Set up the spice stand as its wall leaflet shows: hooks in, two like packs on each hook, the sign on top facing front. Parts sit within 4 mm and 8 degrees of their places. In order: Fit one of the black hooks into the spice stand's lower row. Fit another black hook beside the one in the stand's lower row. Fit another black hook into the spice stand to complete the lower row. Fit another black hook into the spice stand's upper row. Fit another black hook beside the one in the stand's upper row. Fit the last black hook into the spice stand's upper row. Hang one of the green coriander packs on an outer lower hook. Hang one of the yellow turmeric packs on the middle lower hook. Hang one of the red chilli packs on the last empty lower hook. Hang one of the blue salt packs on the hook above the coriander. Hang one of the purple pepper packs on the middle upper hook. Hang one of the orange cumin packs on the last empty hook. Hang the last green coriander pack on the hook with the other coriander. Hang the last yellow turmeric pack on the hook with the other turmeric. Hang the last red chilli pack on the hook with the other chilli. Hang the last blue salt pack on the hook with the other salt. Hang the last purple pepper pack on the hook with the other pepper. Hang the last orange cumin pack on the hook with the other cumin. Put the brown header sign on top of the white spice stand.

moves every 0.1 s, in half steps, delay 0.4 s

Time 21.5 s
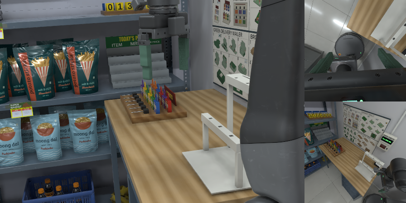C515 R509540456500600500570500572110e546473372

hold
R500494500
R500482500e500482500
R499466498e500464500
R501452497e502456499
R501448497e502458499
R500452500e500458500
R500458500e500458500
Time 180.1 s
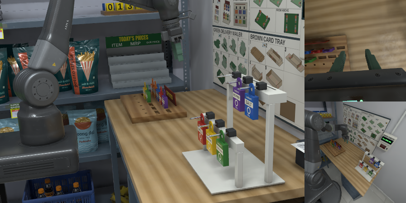C515 R526560622518598503519500402047e441466579

R469526600
R469528600
R469532600
R468534598
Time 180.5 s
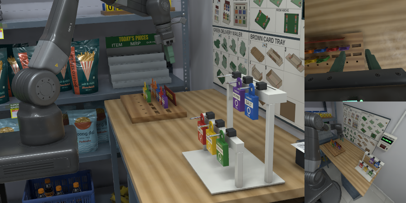C515 R520565645517598503519500402047e442471592

R470536597
R470538597
R471544595
R471550590
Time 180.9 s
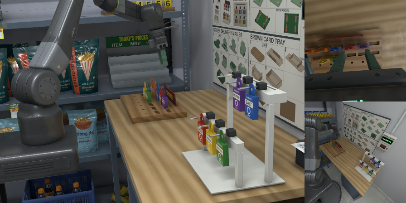C515 R513572668517598503519500402047e442479606

R475556580
R481552555
R488542532502498499500
R494522511
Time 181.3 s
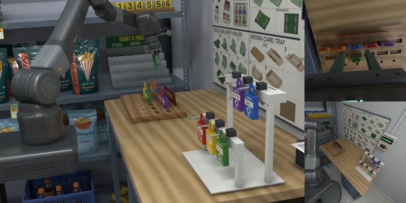C515 R507581690517598503519500402047e442491620

hold
hold
hold
hold
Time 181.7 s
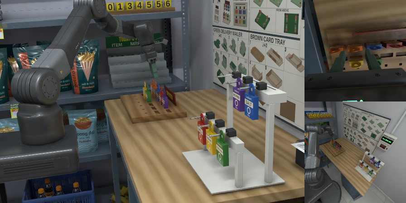C515 R503593703518598503519500402047e442503631

R500496496
hold
R500498496
hold
hold
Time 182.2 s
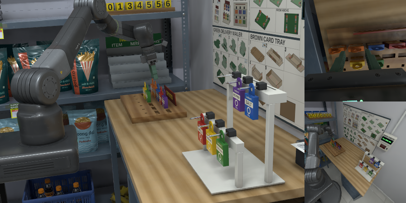C515 R503594704518598504520500402047e442504631

hold
R498508496
R498522496
R499534498
R497538499
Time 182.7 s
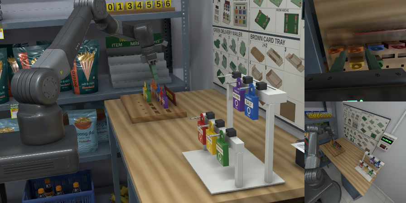C515 R503594703518598504520500402047e442503631

R497534499
R498522496
R498510496501500502500
hold
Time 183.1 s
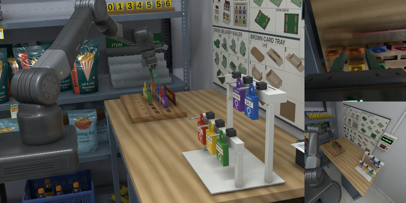C515 R503600703518598504520500402047e443505632

R499498498500500500500
R499498498500500500460
R499498498500500500460
R498498496500500500460
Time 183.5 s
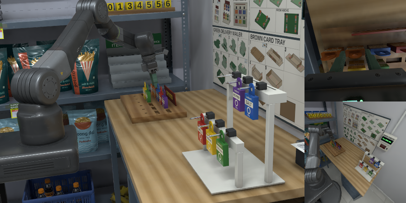C515 R503604703517599504520500402047e443507633

hold
R499496498500500500466
hold
hold
hold
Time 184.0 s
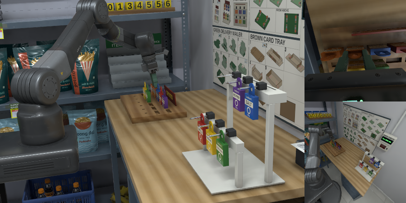C515 R503604703517599504520500402031e444508633

R497478497
R497456497
R498432496
R500416496
R500406487
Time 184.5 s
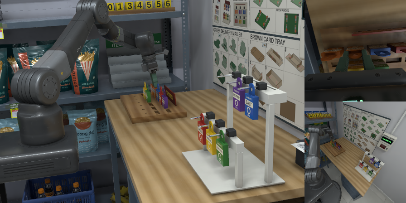C515 R503604703517599503520500402030e444508633

R500406471
R503418444
R506434418
R510448403
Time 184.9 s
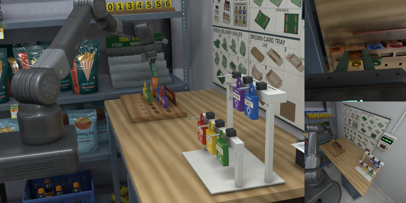C515 R503589703517599504520500402030e442502630

R510460396
R511470394
R510474392
R509478390
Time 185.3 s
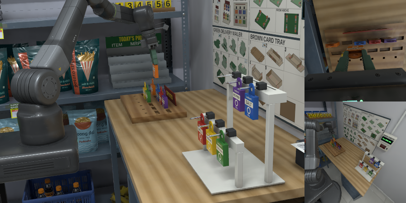C515 R504572689517599504520501402030e440489619

R511480389
R513482390
R513484390
R513486390
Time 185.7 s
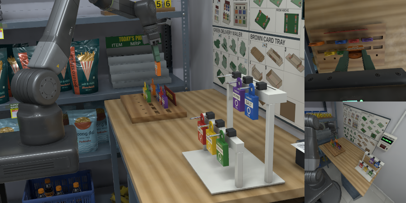C515 R507566666517599504520501402030e438476603

R512488389
R514490388
R515492390
R515492390
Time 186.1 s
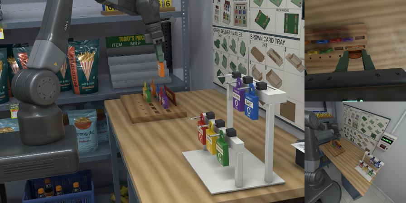C515 R510563642517599504520501402030e436468588

R515492390
R515494390
R516496391
R519496392
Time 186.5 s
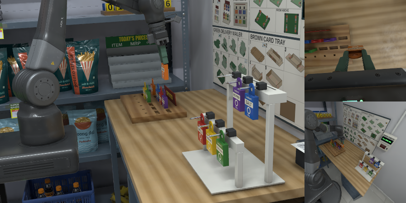C515 R513561618517599504520501402030e433462576

R520496391
R520498391
R520498391
R523498392
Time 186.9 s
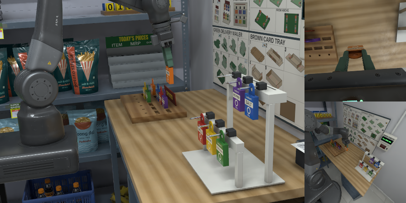C515 R517560594517599504520501402030e431460566

R526498393499502498500
R528500393
R528502394
R534502396
